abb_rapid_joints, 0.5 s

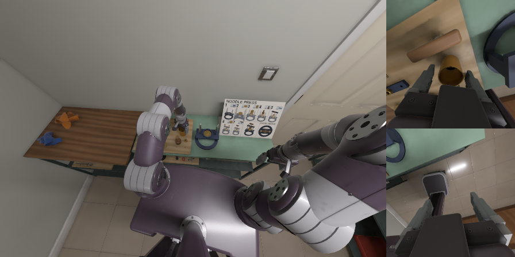R joints 28 -3 25 135 0 24 -28, 258 -293 332, 0 0 -100, 0 -100 0, 94. L joints 4 65 21 74 0 21 -29, 491 216 74, -1 0 -100, -43 -90 1, 76. Torso joints 871. Camera 9 16 932, 51 12 -85, 23 -97 0
T_ROB_R: MoveAbsJ [27.9,-3.5,24.6,134.9,-0.1,24.0,-27.7], vmax, fine, tool0;
T_ROB_R: g_MoveTo 94.0;
T_ROB_L: MoveAbsJ [3.7,64.8,20.8,73.8,0.2,21.2,-29.2], vmax, fine, tool0;
T_ROB_L: g_MoveTo 75.7;
Set_torso [871.2];

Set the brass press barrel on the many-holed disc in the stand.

T_ROB_R: MoveAbsJ [27.8,-3.5,24.6,134.8,-0.2,24.0,-27.7], vmax, fine, tool0;
T_ROB_L: MoveAbsJ [3.6,64.8,20.8,73.8,0.3,21.1,-29.1], vmax, fine, tool0;
T_ROB_L: g_MoveTo 44.9;
